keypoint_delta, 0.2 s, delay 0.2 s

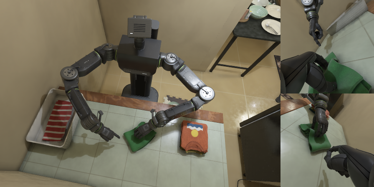R -161 966 212, -2 100 2, 88 3 -48, 0, tips 28 66 79, 24 92 102, 4 34 54, -9 31 50, -19 31 46. L 18 1016 243, -24 96 -12, 86 27 43, 43, tips 13 -12 104, 17 -66 105, 4 -68 105, -10 -62 102, -23 -64 91. Base. Camera 1909, 2 89 46, 100 -2 0

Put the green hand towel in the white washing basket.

R500500500t500500500i500500500m500500500r500500500l500500500 L508501503481497492491492497t500499500i500500500m500500500r500500500l500499500 B500500500
